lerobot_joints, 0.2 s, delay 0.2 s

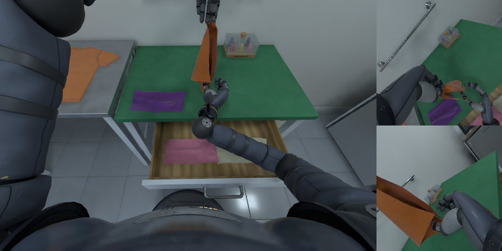R joints 33 21 -63 113 -47 -93 162, 574 -95 879, 96 27 -7, 27 -96 0, 33, tips 15 23 124, 21 71 125, 4 71 125, -13 72 122, -28 74 109. L joints 113 -1 -83 54 87 -91 44, 598 -68 1087, -20 4 -98, -96 20 21, 0, tips 19 -50 119, 22 -56 127, 5 -39 121, -12 -47 122, -28 -83 110. Torso joints 566. Base. Head 0 57. Camera 120 0 1264, 54 0 -84, 0 -100 0
{"right_j1.pos": 32.7, "right_j2.pos": 21.4, "right_j3.pos": -63.4, "right_j4.pos": 113.2, "right_j5.pos": -47.2, "right_j6.pos": -93.3, "right_j7.pos": 161.6, "right_grip.pos": 34, "right_thumb_x.pos": 15.1, "right_thumb_y.pos": 23.1, "right_thumb_z.pos": 123.9, "right_index_x.pos": 20.7, "right_index_y.pos": 70.8, "right_index_z.pos": 125.2, "right_middle_x.pos": 4.1, "right_middle_y.pos": 71.0, "right_middle_z.pos": 124.9, "right_ring_x.pos": -12.5, "right_ring_y.pos": 71.7, "right_ring_z.pos": 122.0, "right_little_x.pos": -28.0, "right_little_y.pos": 74.1, "right_little_z.pos": 109.1, "left_j1.pos": 113.0, "left_j2.pos": -0.9, "left_j3.pos": -83.2, "left_j4.pos": 54.2, "left_j5.pos": 87.3, "left_j6.pos": -90.6, "left_j7.pos": 44.3, "left_grip.pos": 0, "left_thumb_x.pos": 18.6, "left_thumb_y.pos": -50.2, "left_thumb_z.pos": 119.4, "left_index_x.pos": 21.6, "left_index_y.pos": -56.4, "left_index_z.pos": 127.3, "left_middle_x.pos": 5.0, "left_middle_y.pos": -38.6, "left_middle_z.pos": 120.7, "left_ring_x.pos": -12.2, "left_ring_y.pos": -47.2, "left_ring_z.pos": 121.9, "left_little_x.pos": -27.6, "left_little_y.pos": -83.3, "left_little_z.pos": 109.7, "t1.pos": 566.4, "forward.pos": 0.0, "left.pos": 0.0, "turn_left.pos": 0.0, "pan.pos": -0.1, "tilt.pos": 57.4}

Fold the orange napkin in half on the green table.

{"right_j1.pos": 31.9, "right_j2.pos": 20.8, "right_j3.pos": -62.1, "right_j4.pos": 112.9, "right_j5.pos": -47.7, "right_j6.pos": -92.3, "right_j7.pos": 160.8, "right_grip.pos": 27, "right_thumb_x.pos": 15.1, "right_thumb_y.pos": 27.1, "right_thumb_z.pos": 123.9, "right_index_x.pos": 20.7, "right_index_y.pos": 66.8, "right_index_z.pos": 125.1, "right_middle_x.pos": 4.1, "right_middle_y.pos": 67.0, "right_middle_z.pos": 124.9, "right_ring_x.pos": -12.5, "right_ring_y.pos": 65.7, "right_ring_z.pos": 122.0, "right_little_x.pos": -28.0, "right_little_y.pos": 68.1, "right_little_z.pos": 109.1, "left_j1.pos": 113.0, "left_j2.pos": -0.9, "left_j3.pos": -83.2, "left_j4.pos": 54.2, "left_j5.pos": 87.3, "left_j6.pos": -90.6, "left_j7.pos": 44.2, "left_grip.pos": 0, "left_thumb_x.pos": 20.8, "left_thumb_y.pos": -73.6, "left_thumb_z.pos": 104.2, "left_index_x.pos": 18.6, "left_index_y.pos": -25.1, "left_index_z.pos": 112.5, "left_middle_x.pos": 4.9, "left_middle_y.pos": -36.1, "left_middle_z.pos": 118.5, "left_ring_x.pos": -12.2, "left_ring_y.pos": -47.1, "left_ring_z.pos": 121.9, "left_little_x.pos": -27.6, "left_little_y.pos": -83.4, "left_little_z.pos": 109.7, "t1.pos": 566.0, "forward.pos": -0.2, "left.pos": 0.0, "turn_left.pos": 0.0, "pan.pos": -0.1, "tilt.pos": 57.4}
